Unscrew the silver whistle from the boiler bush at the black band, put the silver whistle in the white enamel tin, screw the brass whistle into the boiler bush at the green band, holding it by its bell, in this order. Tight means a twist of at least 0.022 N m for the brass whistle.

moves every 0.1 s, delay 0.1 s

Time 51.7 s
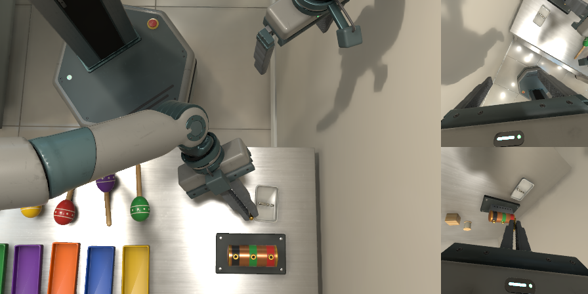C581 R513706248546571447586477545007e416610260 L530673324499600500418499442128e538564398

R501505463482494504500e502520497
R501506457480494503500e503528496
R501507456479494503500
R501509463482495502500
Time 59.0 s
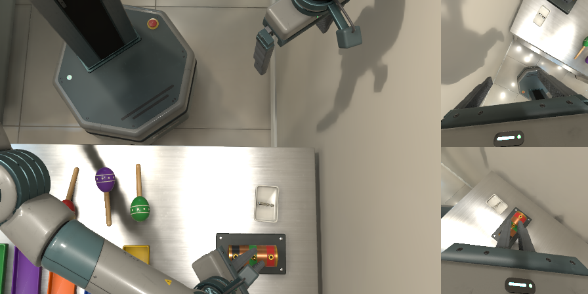C581 R516713228542587525551500414018e417649260 L529673324499600500418499442128e538564399

R497498502500500499482
hold
hold
R498499500
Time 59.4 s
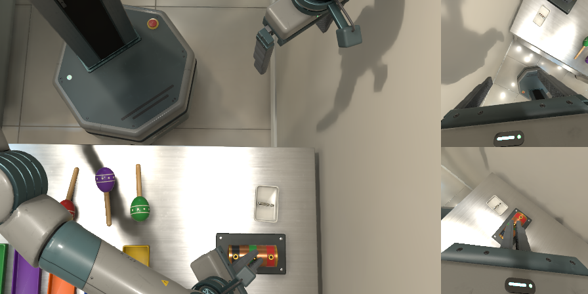C581 R516713228543587525551500414007e416649259 L529673324499600500418499442128e538564399

R498499500500504500500
R498499500500512500500
R498499500500519500500
R498499500500524500500
R498499500500526500500
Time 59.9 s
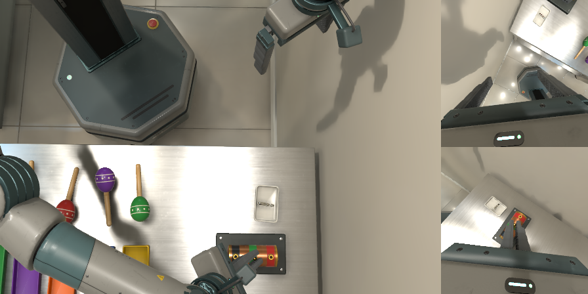C581 R516713228546587519539500408007e408651255 L529673324499600500418499442128e538564398

R498499500500526500500e479506491
R498499500501526500500
R498499500501526500500
R498499500501526500500
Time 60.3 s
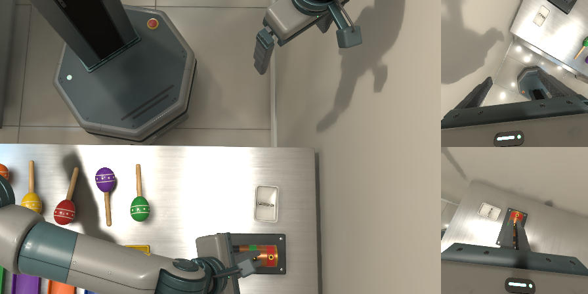C581 R516713228549587505510500400007e401652252 L529673324499600500418499442128e538564398

R498499500500526500500
R498499500500525500500
R498499500501526500500
R498499500501526500500
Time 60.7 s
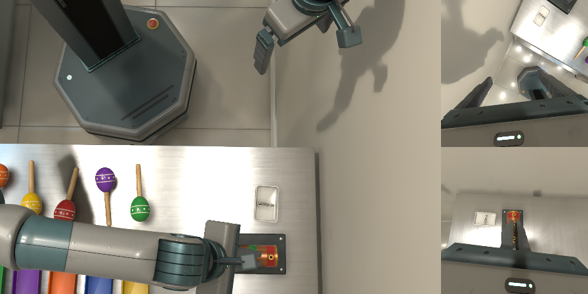C581 R516713228549587490480499402007e399651251 L529673324499600500418499442128e538564398

R498499500501526500500
R498499500500526500500
R498499500500526500500
R498499500500526500500
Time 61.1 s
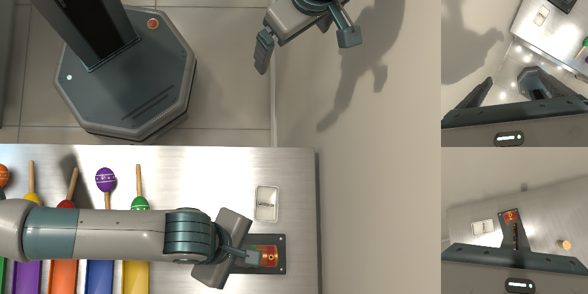C581 R516713227544587476452500412007e402650252 L529673324499600500418499442128e538564398

R498499500501525500500
R498500500501525499500
R498500501500526499500
R498500501500526500500
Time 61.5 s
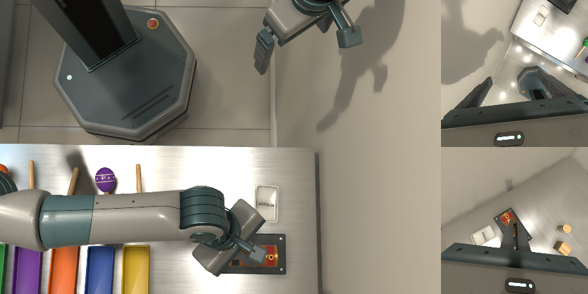C581 R516713227535587464429500430007e407650255 L529673324499600500418499442128e538564398

R498500501500526500500
R498500501501526500500
R498500501501526499500
R498500501501525500500
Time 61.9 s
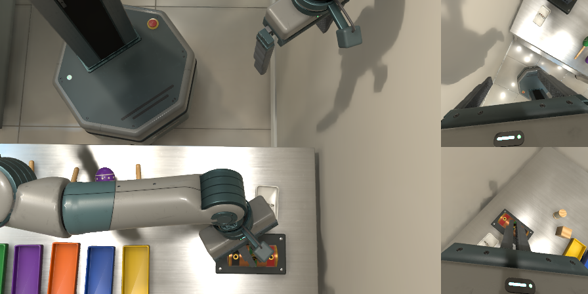C581 R515713227522587455411500455007e416650260 L529673324499600500418499442128e538564398

R498500501500525500500
R498500501500525500500
R497500501500526499500
R498500501500526499500
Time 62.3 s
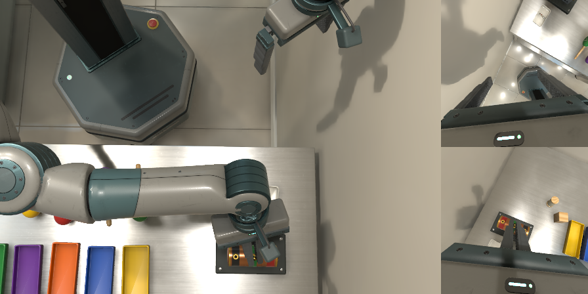C581 R515713227508587451402499482007e425649266 L529673324500600500418499442128e538564398

R498500501500526500500
R498500501500526500500
R498500501500525499500
R498500501500522499500
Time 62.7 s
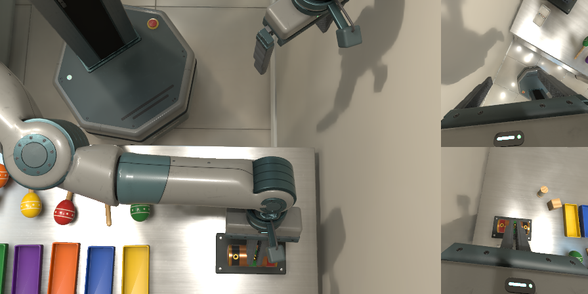C581 R515713227493586450401499513007e437648277 L529673324500600500418499442128e538564398

hold
hold
hold
hold
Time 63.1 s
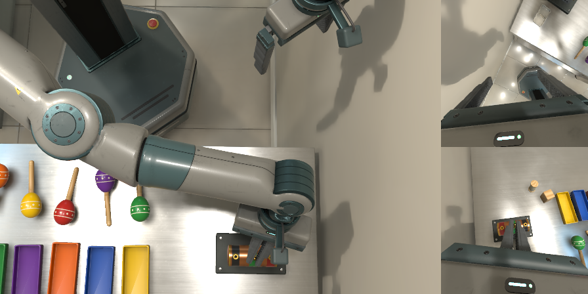C581 R515713227485586452404500528007e442647283 L530673324499600500418499442128e538564398

hold
R498500501500500500510
R498500501500500500509
R498499501500499500500
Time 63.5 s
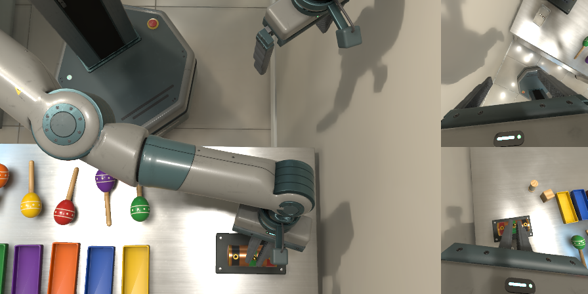C581 R515713227485586452404500529017e443647283 L529673324499600500418499442128e538564398

R498498501500492499500
R498498500500484499500
R497498500501477499500
R498499500501475500500
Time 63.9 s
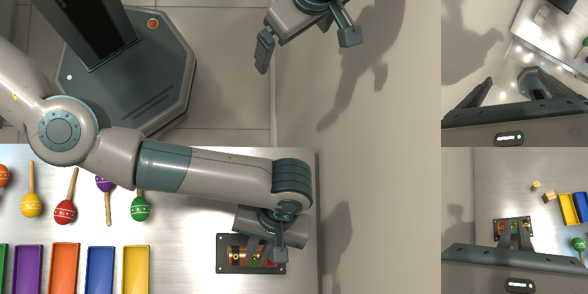C581 R515713227491586450402500519016e436648276 L530673324499600500418499442128e538563398

R498499501501474500500
R500499502500474500500
R499499502500474500500
R499499501500474500500
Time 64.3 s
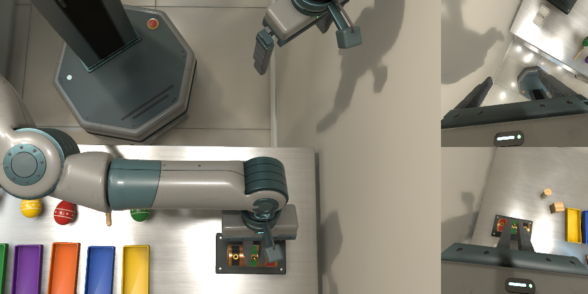C581 R515713227503587450400500493016e428649268 L529673324499600500418499442128e538564398

R498499500501474500500
R499499500501474500500
R499499501501474499500
R499499501500474499500
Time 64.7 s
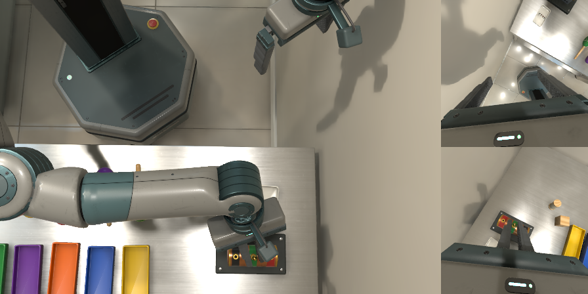C581 R515713227518587453407499464016e418650261 L529673324499600500418499442128e538564398

R499499501500474499500
R499499501500474500500
R499499501500474500500
R499498501500474500500
